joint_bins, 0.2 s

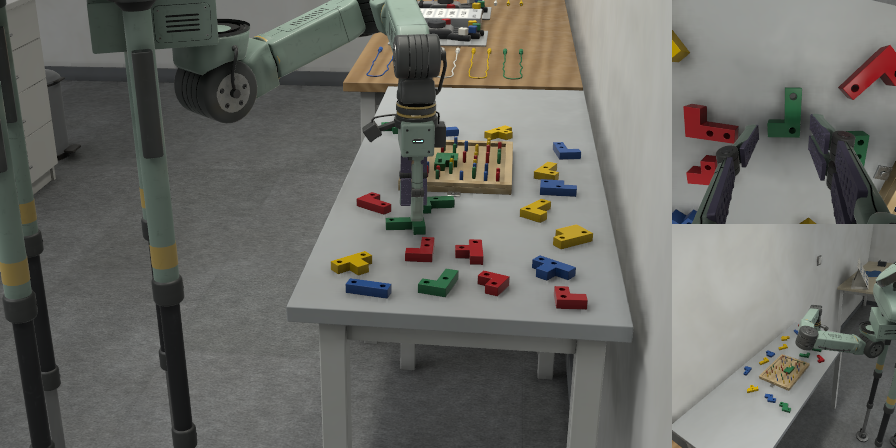R joints -27 106 83 127 73 85 92, 516 -236 48, 0 0 -100, 22 97 0, 57. Torso joints 571. Base. Camera 44 -1704 662, 21 90 -39, 97 -23 -2

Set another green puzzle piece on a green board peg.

129 125 135 130 134 124 127 122 128 128 128 128
